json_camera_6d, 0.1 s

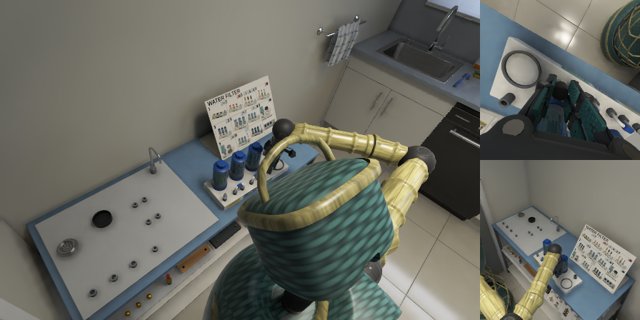R 131 30 1216, -16 64 75, -57 56 -60, 24. Camera 986, 11 -67 -73
{"arm": {"position": [0.131, 0.030, 1.216], "rotation": [0.802, 0.530, -0.276, -0.575, 0.558, -0.598], "gripper": 0.024}}

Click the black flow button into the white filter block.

{"arm": {"position": [0.131, 0.032, 1.222], "rotation": [0.802, 0.530, -0.276, -0.575, 0.558, -0.598], "gripper": 0.011}}
